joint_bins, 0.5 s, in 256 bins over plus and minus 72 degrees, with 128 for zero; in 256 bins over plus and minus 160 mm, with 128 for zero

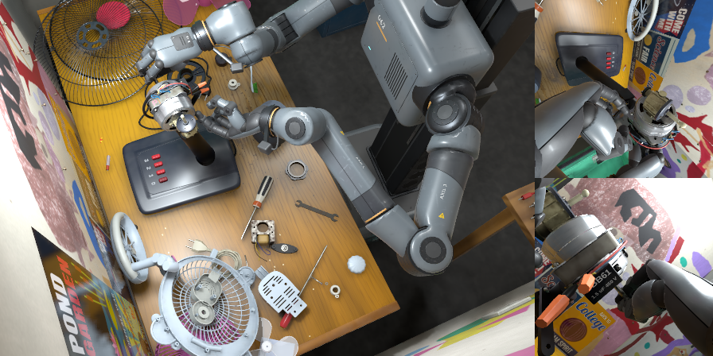R joints 44 13 -20 109 -8 -77 20, 675 -89 391, 64 -10 -77, 76 22 61, 0, tips 15 44 121, 24 50 124, 6 49 121, -14 43 56. L joints 51 68 -45 135 43 -46 -141, 581 21 396, 66 -72 22, -26 6 96, 11, tips 17 -32 107, 26 -74 124, 6 -44 74, -13 -40 67. Torso joints 589. Base. Camera 675 587 1384, -16 -35 -93, -94 33 4

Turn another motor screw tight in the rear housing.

128 128 128 128 128 128 128 0 128 128 128 128 128 128 128 128 128 128 128 128 127 127 126 123 127 133 124 18 128 128 128 127 139 119 128 128 128 128 128 128 128 128 128 128
